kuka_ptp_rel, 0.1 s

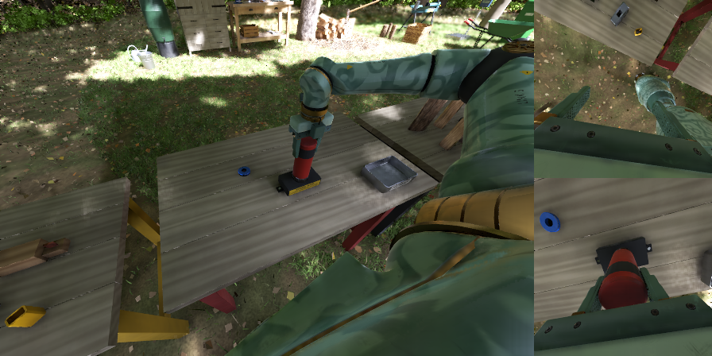R joints 128 71 -125 109 -113 95 -163, 450 -394 161, -1 0 -100, -20 -98 0, 59. L joints 126 -8 64 96 -3 149 18, 334 481 446, -1 0 -100, 0 -100 0, 110. Torso joints 280. Base. Head -34 49. Camera 156 -45 532, 54 -37 -75, -56 -83 0

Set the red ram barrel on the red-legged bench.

R: PTP_REL {A1 -0.11, A2 -0.11, A3 0.02, A4 -0.20, A5 0.09, A6 -0.08, A7 -0.08}
R: GRIP(45.8)
L: PTP_REL {A1 -0.06, A2 -0.06, A3 0.03, A4 -0.09, A5 -0.01, A6 0.09, A7 0.08}
